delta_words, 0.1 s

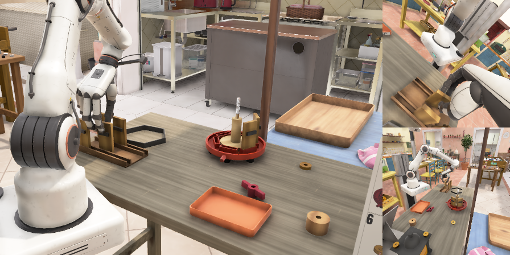R -282 482 1211, 0 100 0, -42 0 -91, 26, tips 21 43 176, 34 90 178, 9 90 178, -14 57 93, -30 55 85. Base. Camera 589, 1 37 93, 100 -2 0

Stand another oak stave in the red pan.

R right 0 tipaway 0 close 6t500504500i500494500m500495500r500500500l500500500 B500500500
